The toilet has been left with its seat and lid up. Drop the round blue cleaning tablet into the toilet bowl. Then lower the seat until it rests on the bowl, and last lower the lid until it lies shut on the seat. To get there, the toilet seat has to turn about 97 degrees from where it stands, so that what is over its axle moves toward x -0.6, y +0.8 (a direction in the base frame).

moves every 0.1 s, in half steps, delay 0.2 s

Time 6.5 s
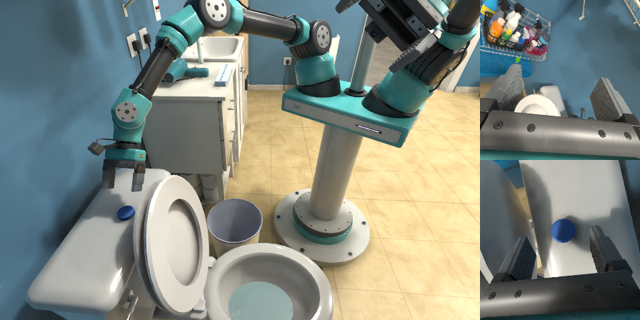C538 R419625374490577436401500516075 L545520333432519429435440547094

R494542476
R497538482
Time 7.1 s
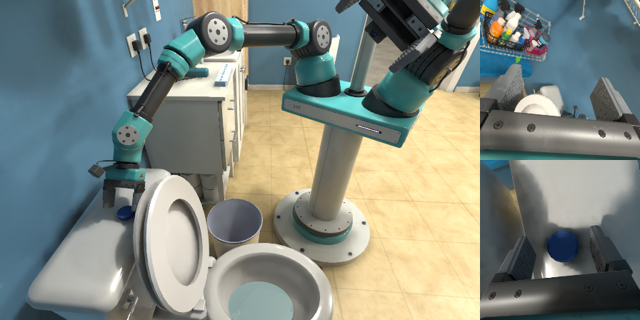C538 R417638367490577437401500516075 L545520333432519429435440547094

R499512498
hold
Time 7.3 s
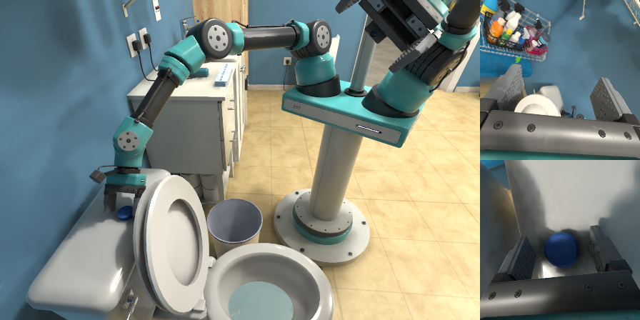C538 R417641367490577436401500516075 L545520333432519429435440547094

R500500500
R500500500500500500496
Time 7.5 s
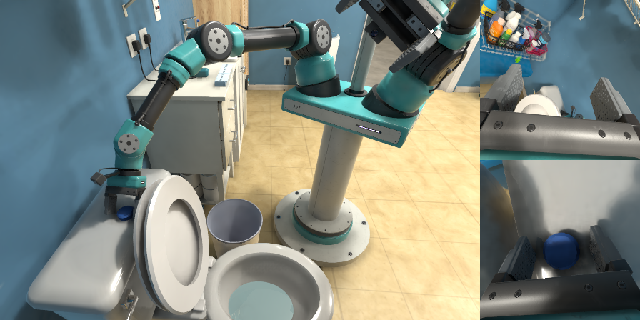C538 R417642367490577436401500516075 L545520333432519429435440547094

hold
R499500498500500500496
hold
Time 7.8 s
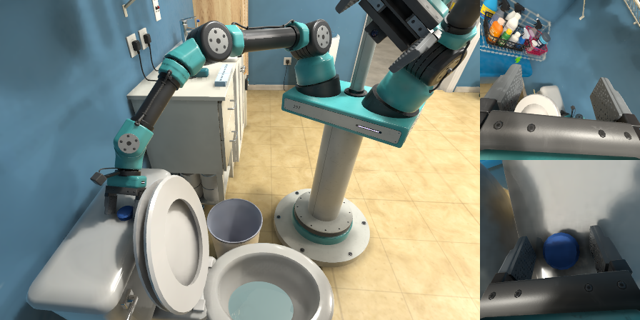C538 R417642367490577437401500516071 L545520333432519429435440547094

R500500500500500500496
hold
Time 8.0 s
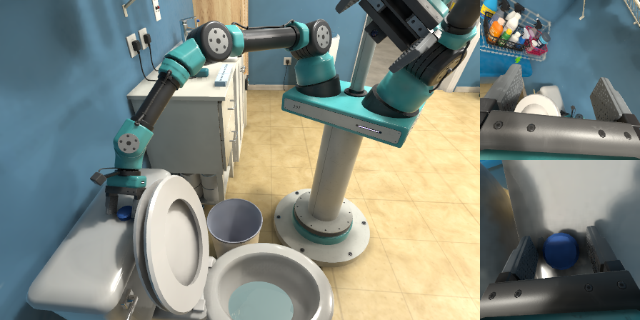C538 R417642367490577437401500516067 L545520333432519429435440547094

R500500500500500500496
hold
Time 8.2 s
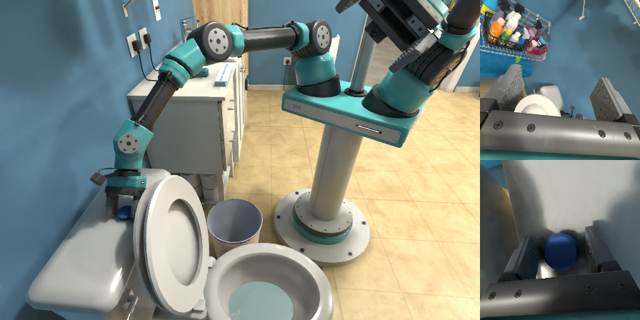C538 R417642367490577437401500516063 L545520333432519429435440547094

R500500500500500500496
hold
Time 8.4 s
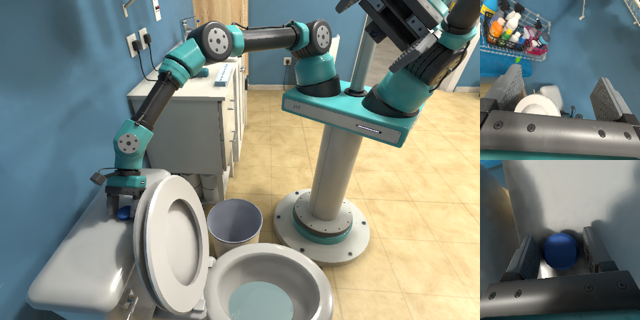C538 R417642367490577437401500516059 L545520333432519429435440547094

R500500500500500500496
hold
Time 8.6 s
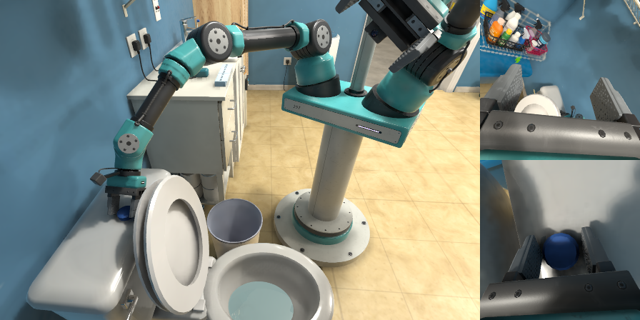C538 R417642367490577437401500516055 L545520333432519429435440547094

R500500500500500500496
hold
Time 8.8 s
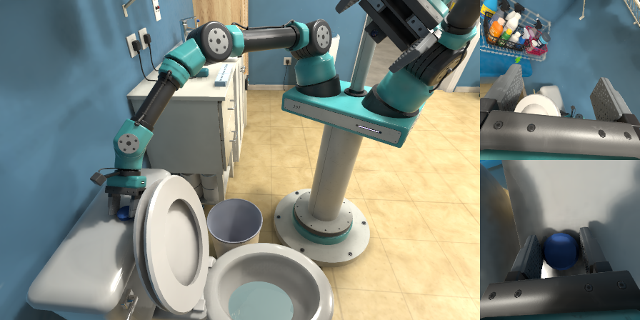C538 R417642367490577437401500516051 L545520333432519429435440547094

R500500500500500500496
hold
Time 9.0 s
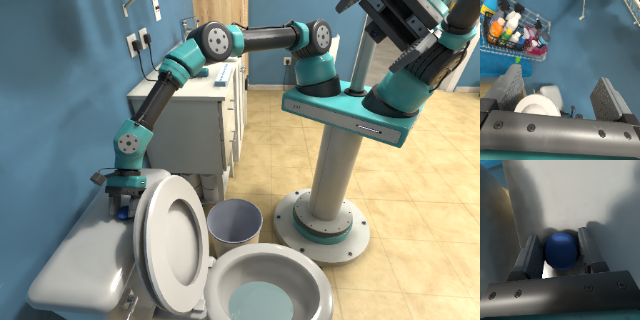C538 R417642367490577437401500516047 L545520333432519429435440547094

hold
hold
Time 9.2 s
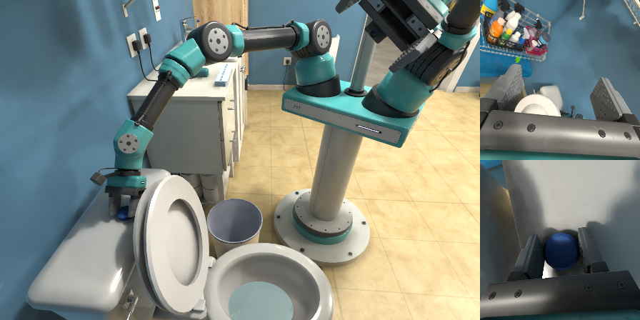C538 R417642367490577437401500516047 L545520333432519429435440547094

R502484506
R506468511500502500500
R512452521
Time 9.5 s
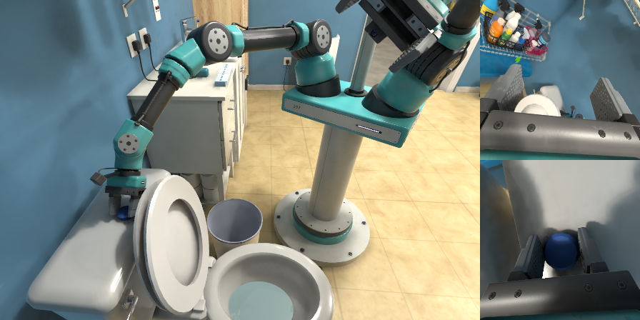C538 R417642367490577437401500516047 L545520333432519429435440547094

R520446533502504499500
R527444545504504495500
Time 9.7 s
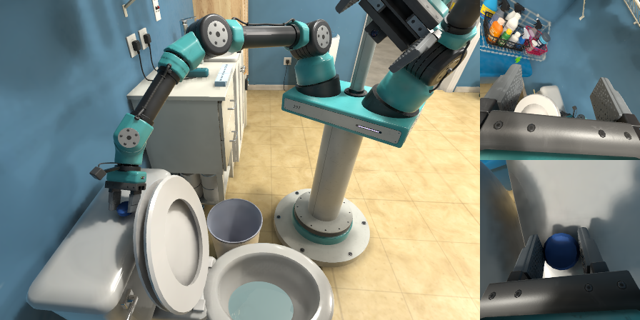C538 R418638368489577437402500517047 L545520333432519429435440547094

R535450551505504494500
R543456563505504494500
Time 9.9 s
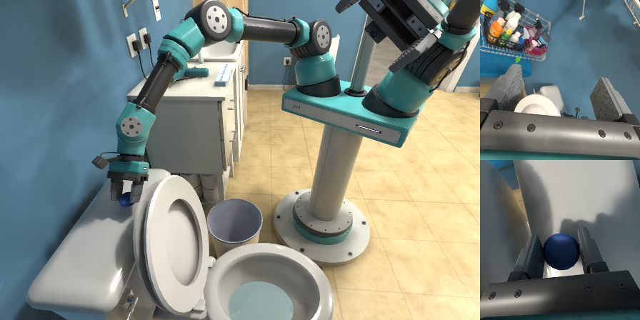C538 R421631372488577437402501519047 L545520333432519429435440547094

R555462571507504492500
R561470579508504491500
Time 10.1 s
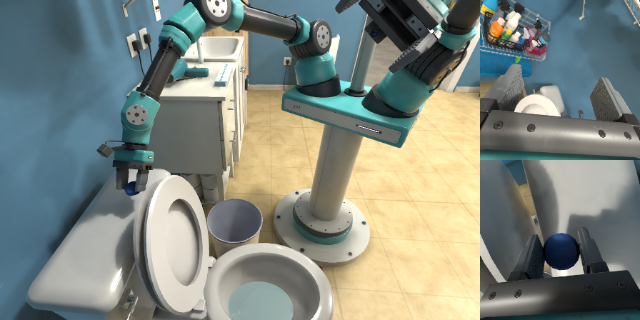C538 R425626379489578439402503520047 L545520333432519429435440547094

R566474583508504491500
R570486580508504491500
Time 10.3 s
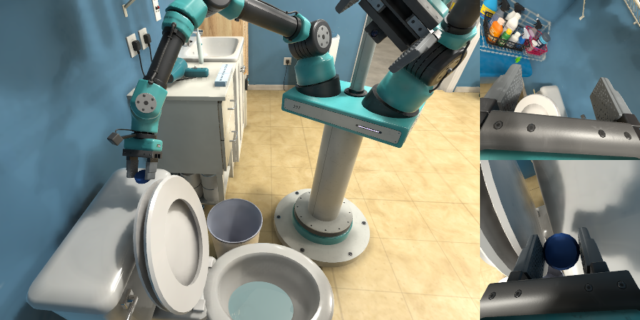C538 R431622387490580441403505522047 L545520333432519429435440547094

R576498572510504490500
R586516555510504490500
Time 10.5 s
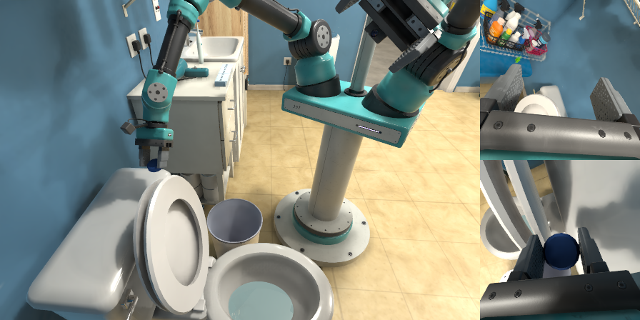C538 R440619398492582444403507524047 L545520333432519429435440547094

R594532536508502491500
R593548512509500493500
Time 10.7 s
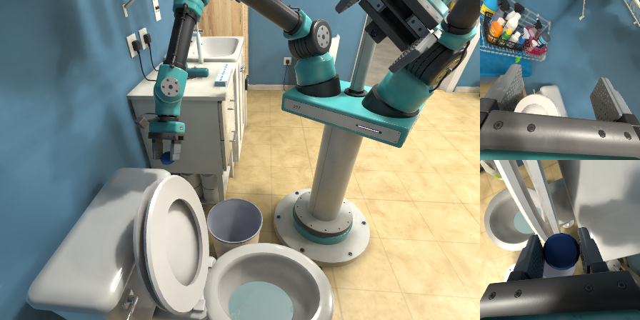C538 R447620403494584446404509526047 L545520333432519429435440547094

R589556491508498494500
R583566476506496495500
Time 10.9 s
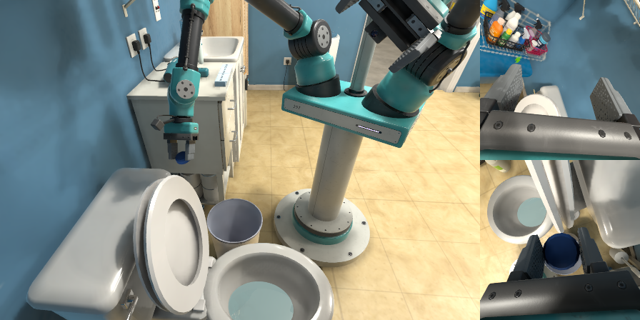C538 R460625406496586450404512527047 L545520333432519429435440547094

R576568467505496496500
R571570458504496499500
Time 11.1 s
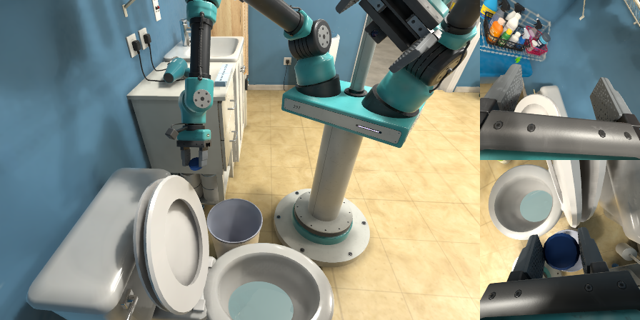C538 R467631404498587451404513526047 L545520333432519429435440547094

R566570451503496500500
R562572447501496502500
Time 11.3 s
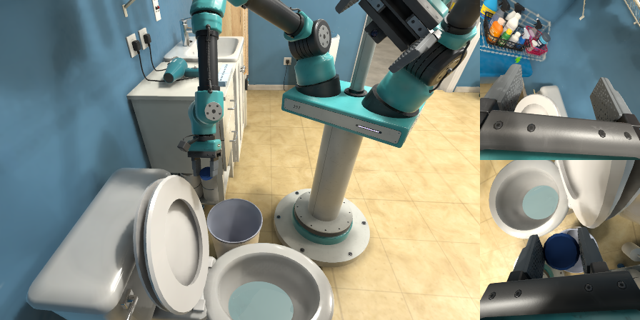C538 R477640399500588453404513525047 L545520333432519429435440547094

R560570446500496503500
R557570443500496503500
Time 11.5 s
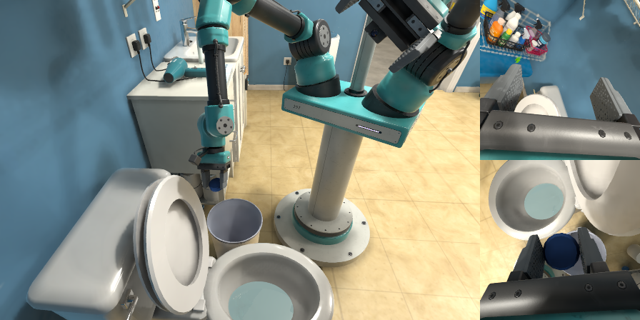C538 R482646395500589454404513524047 L545520333432519429435440547094

R556570442498496504500
R553572441496498505500
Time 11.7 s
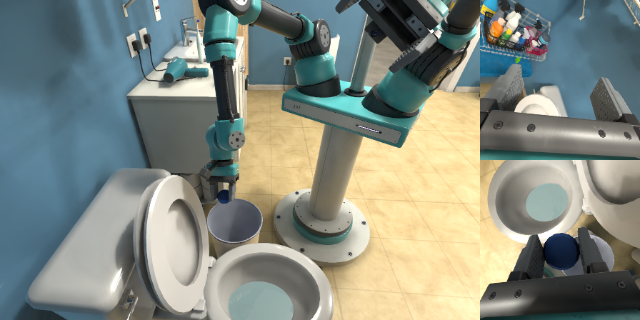C538 R489654389500589454403512522047 L545520333432519429435440547094

R552574442496498505500
R550576444496500505500
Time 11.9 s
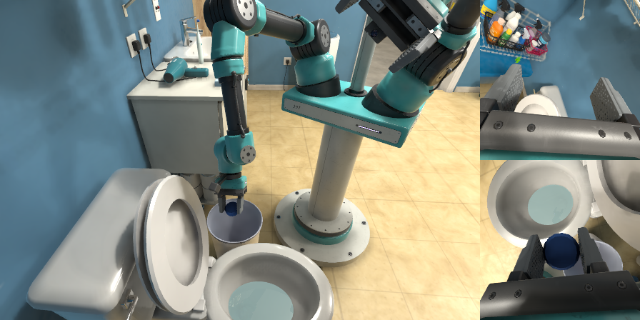C538 R496664381499588453403510521047 L545520333432519429435440547094

R548576445494500505500
R547578446492502506500
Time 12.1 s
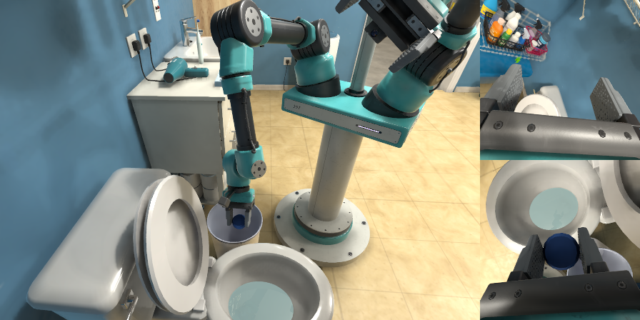C538 R500670376498588452402509520047 L545520333432519429435440547094

R544582449492502506500
R540582451492504506500
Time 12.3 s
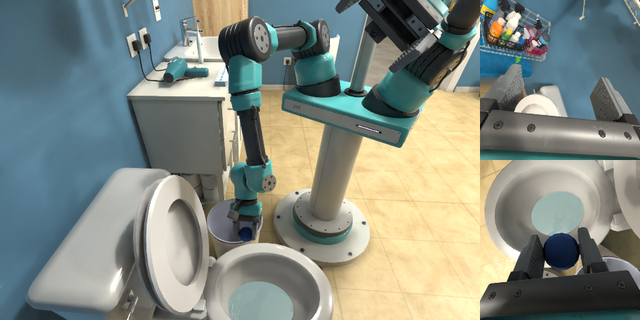C538 R505679370496587450402507520047 L545520333432519429435440547094

R537586453491504507500
R534588456489506509500
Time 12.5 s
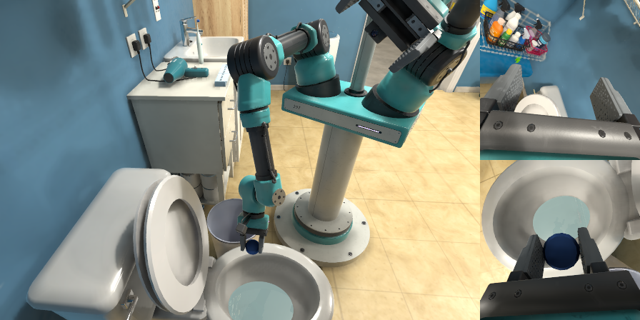C538 R510688365494585448402505521047 L545520333432519429435440547094

R528590461489508509500
R520584470491510507500
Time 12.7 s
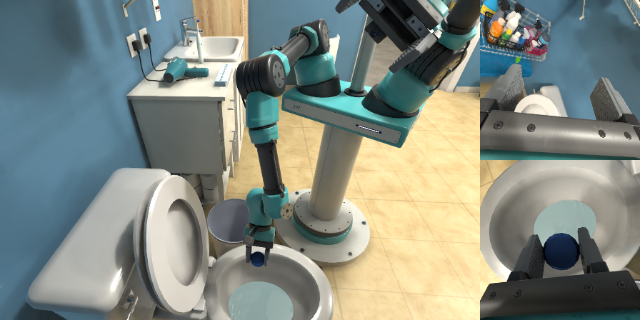C538 R514698359490583445403503522047 L545520333432519429435440547094

R511576479489510506500
R505556486491508505500
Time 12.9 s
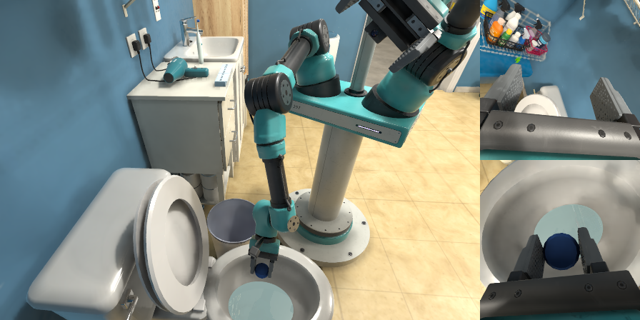C538 R517707355486581442403501526047 L545520333432519429435440547094

R499538493494506502500
R498518497497502502500
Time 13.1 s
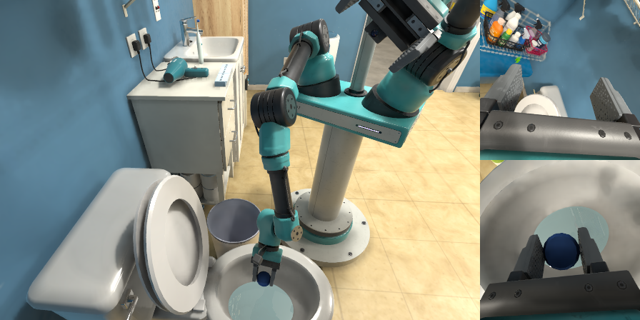C538 R518715353482578440404501529047 L545520333432519429435440547094

R497506500498500501517
hold
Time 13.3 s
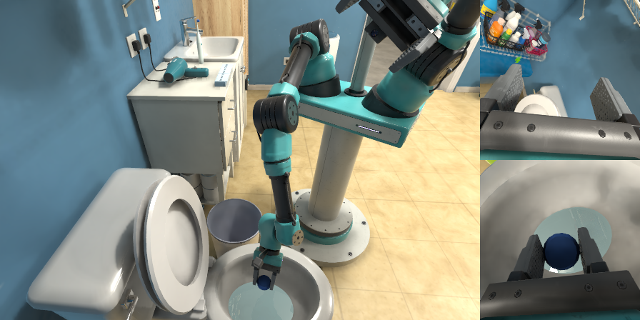C538 R518719353481577439405500531047 L545520333432519429435440547094

hold
hold
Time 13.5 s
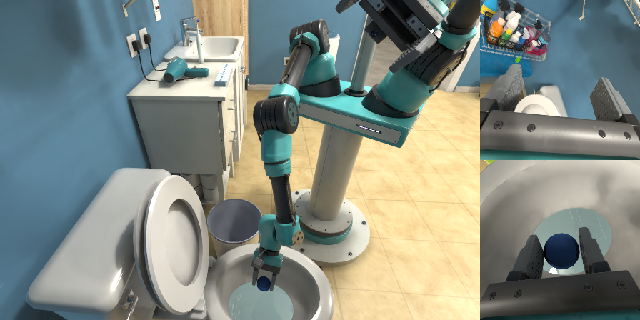C538 R518719353480576439405500530054 L545520333432519429435440547094

hold
hold
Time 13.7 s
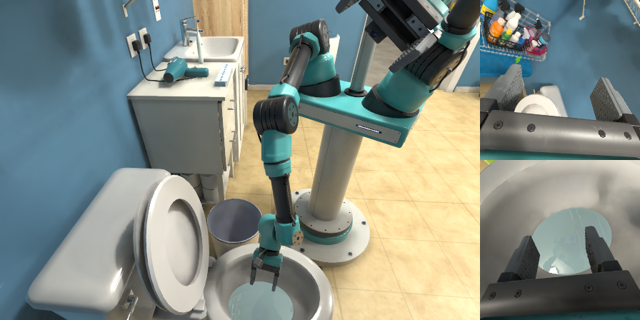C538 R518719353481577439405500530064 L545520333432519429435440547094

hold
hold
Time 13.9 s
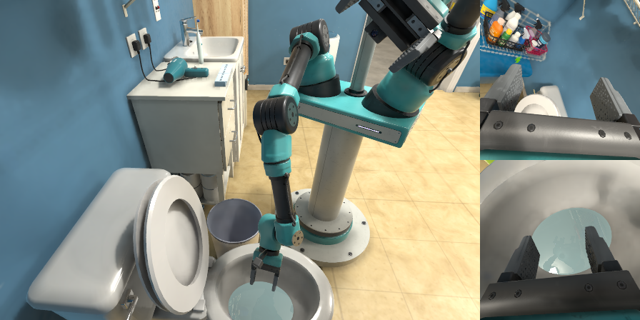C538 R518719353481577439405500530064 L545520333432519429435440547094

hold
hold
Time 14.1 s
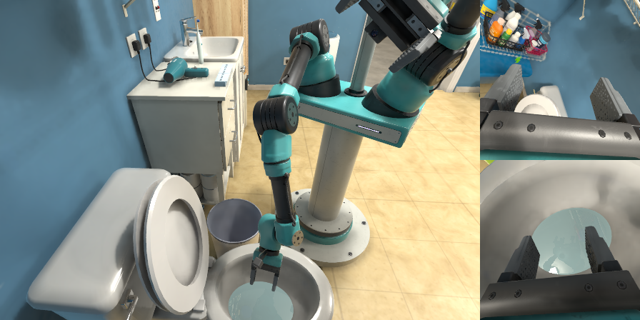C538 R518719353481577439405500530064 L545520333432519429435440547094

R500484503503498498500
R499466506506496498500
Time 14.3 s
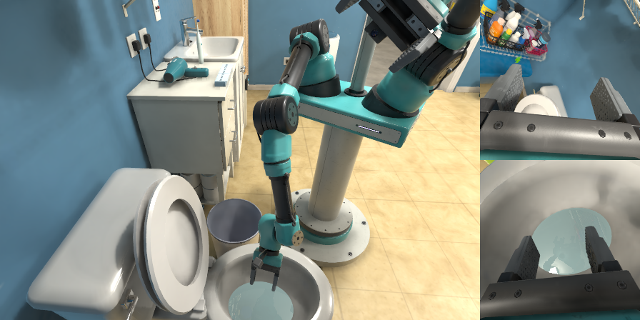C538 R518719353481577439405500530064 L545520333432519429435440547094

R497446510508492497500
R492432516511490494500
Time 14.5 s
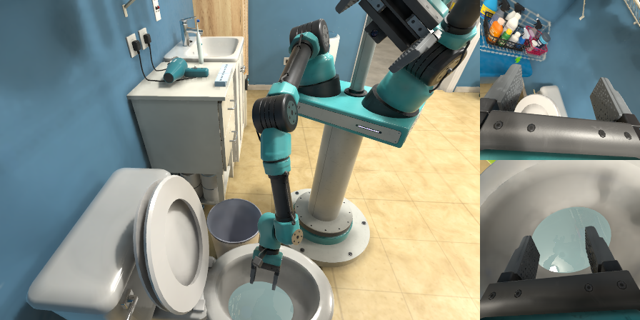C538 R518716353482578440404501530064 L545520333432519429435440547094

R483416521512488493500
R478408527513488490496
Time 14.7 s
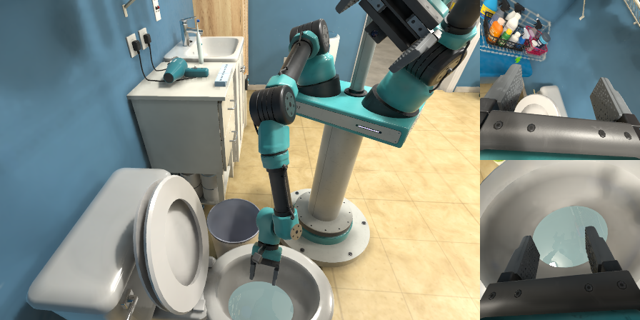C538 R517710355485580442404501526064 L545520333432519429435440547094

R470406530511490491500
R466406531509492493500
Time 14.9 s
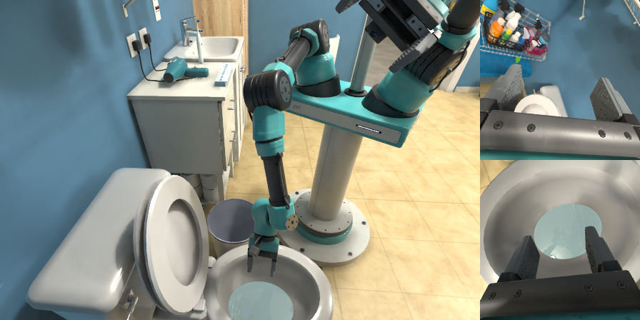C538 R515698358491583445402503521062 L545520333432519429435440547094

R463408534508494491496
R460408533507494492500
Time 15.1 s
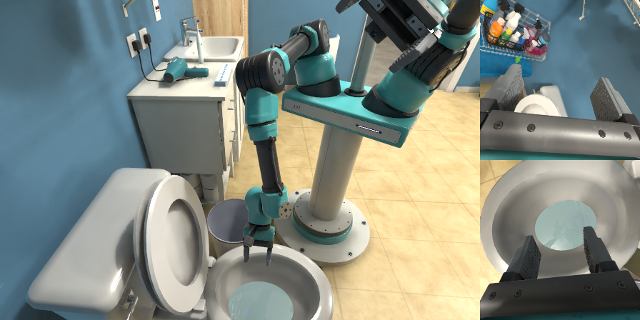C538 R512690361494585447402505519060 L545520333432519429435440547094

R459408535504494492496
R456410534504494492500
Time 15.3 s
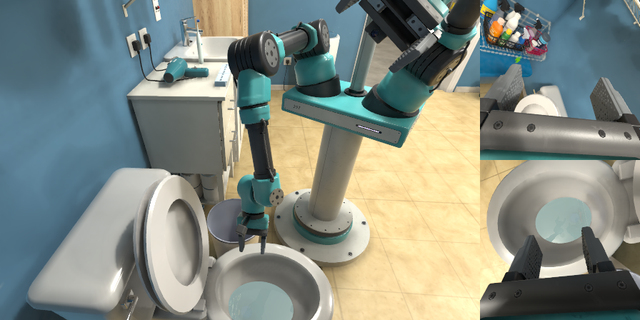C538 R507678365498587450402508517056 L545520333432519429435440547094

R453412537504496492496
R453412534502496493500
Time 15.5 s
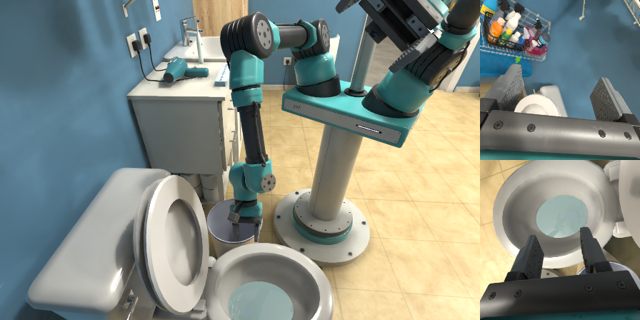C538 R502668369502587451402510515052 L545520333432519429435440547094

R453414534499496496496
R450414536499498496500
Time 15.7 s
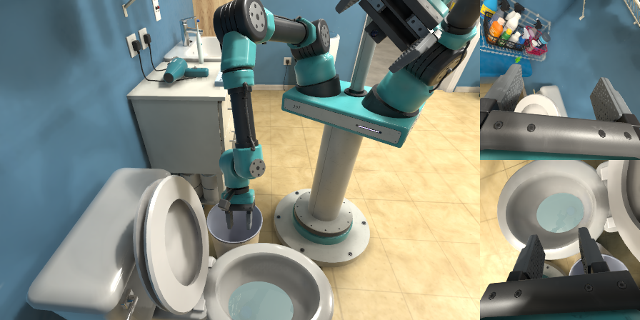C538 R499661372504588452402512514048 L545520333432519429435440547094

R449414535496498495496
R447416533496498495500
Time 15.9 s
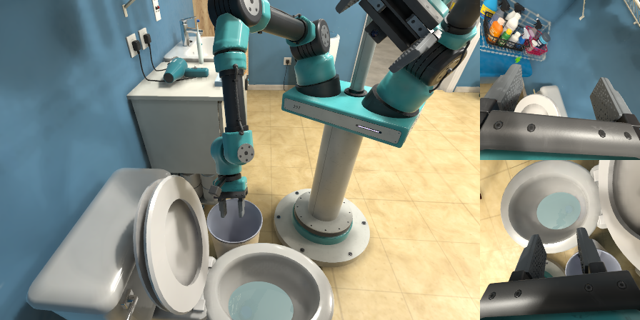C538 R492649377506587452402514512044 L545520333432519429435440547094

R443418531495498496496
R442422532495498496500
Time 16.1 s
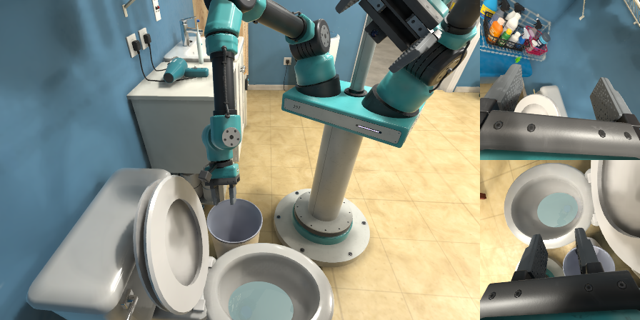C538 R488642379508586450402516512040 L545520333432519429435440547094

R436424532493500498497
R430426531493502498500
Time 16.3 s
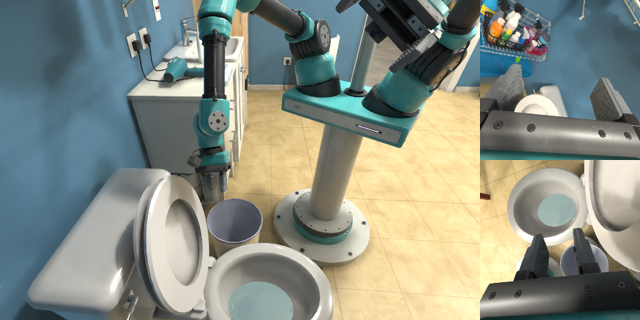C538 R480631384510585448402517510036 L545520333432519429435440547094

R425432530493502501500
R421438526491502502500
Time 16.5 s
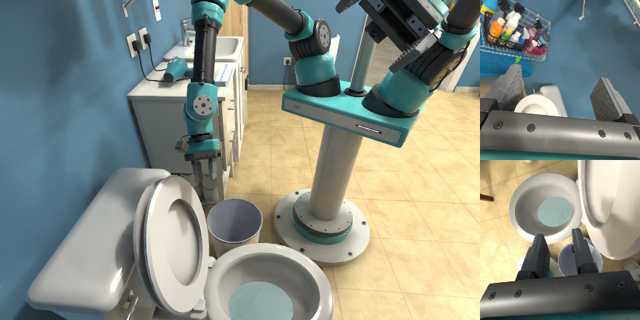C538 R472623387510584446402518511033 L545520333432519429435440547094

R423458514492500499500
R428476505492500499500
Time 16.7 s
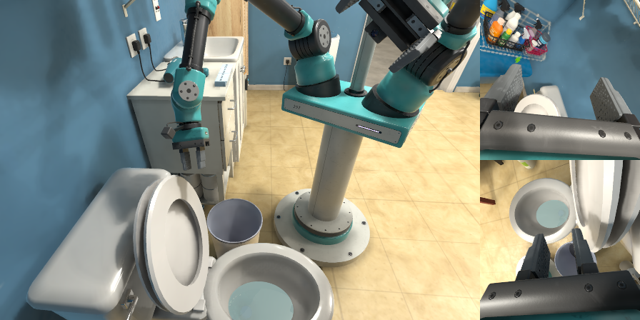C538 R466617390509582444402518511033 L545520333432519429435440547094

R451498495496498501500
R470508490497498500500
